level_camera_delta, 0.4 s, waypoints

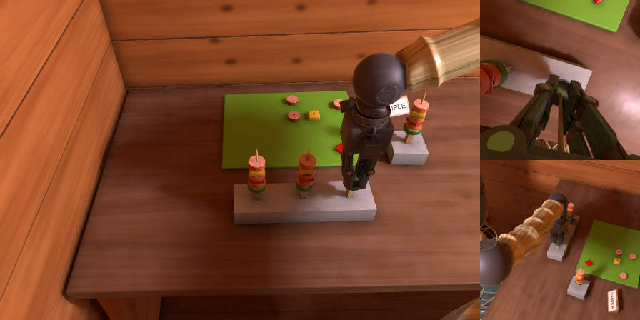R 212 617 548, -1 100 1, 100 1 0, 16. Base. Camera 725, -3 72 69, 100 4 0

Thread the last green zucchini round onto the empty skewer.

R500486521500500499527 B500500500
